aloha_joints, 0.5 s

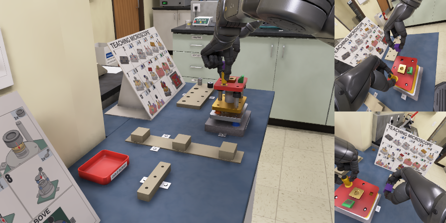R joints 116 46 -100 121 71 -64 89, 469 -87 184, 1 31 -95, 100 -1 0, 18, tips 15 29 124, 23 62 126, 7 63 125, -10 42 56, -22 42 51. L joints 126 38 -114 110 107 -42 26, 444 41 182, -14 -12 -98, -70 71 2, 4, tips 15 -33 124, 16 -58 126, 6 -45 63, -10 -43 56, -22 -42 51. Torso joints 259. Base. Camera 265 906 439, 36 -84 -40, -92 -38 -2
[2.196, 0.664, -1.984, 1.923, 1.870, -0.738, 0.453, 0.04, 0.015, -0.033, 0.124, 0.016, -0.058, 0.126, 0.006, -0.045, 0.063, -0.010, -0.043, 0.056, -0.022, -0.042, 0.051, 2.025, 0.797, -1.749, 2.104, 1.246, -1.116, 1.554, 0.19, 0.015, 0.029, 0.124, 0.023, 0.062, 0.126, 0.007, 0.063, 0.125, -0.010, 0.042, 0.056, -0.022, 0.042, 0.051, 0.259, 0.000, 0.000, 0.000]

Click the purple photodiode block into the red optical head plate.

[2.196, 0.663, -1.987, 1.925, 1.866, -0.737, 0.454, 0.00, 0.015, -0.044, 0.121, 0.017, -0.047, 0.122, 0.006, -0.045, 0.063, -0.010, -0.043, 0.056, -0.022, -0.042, 0.051, 2.045, 0.680, -1.707, 2.147, 1.245, -1.189, 1.698, 0.03, 0.015, 0.037, 0.122, 0.023, 0.058, 0.124, 0.006, 0.059, 0.123, -0.010, 0.043, 0.055, -0.021, 0.041, 0.051, 0.259, 0.000, 0.000, 0.000]
